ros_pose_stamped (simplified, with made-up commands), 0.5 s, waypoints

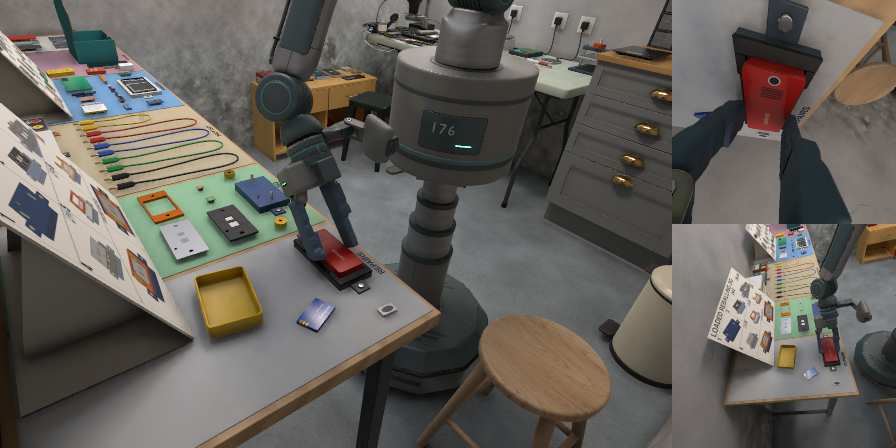R 596 -131 840, 30 55 -78, -79 60 11, 47. Base. Camera 1139 -5 1249, -80 -21 -56, -29 96 5
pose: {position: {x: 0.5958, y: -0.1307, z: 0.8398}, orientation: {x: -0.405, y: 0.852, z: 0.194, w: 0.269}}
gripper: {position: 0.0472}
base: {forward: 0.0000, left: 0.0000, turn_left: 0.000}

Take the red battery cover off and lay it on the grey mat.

pose: {position: {x: 0.5942, y: -0.1302, z: 0.8565}, orientation: {x: -0.405, y: 0.852, z: 0.194, w: 0.269}}
gripper: {position: 0.0374}
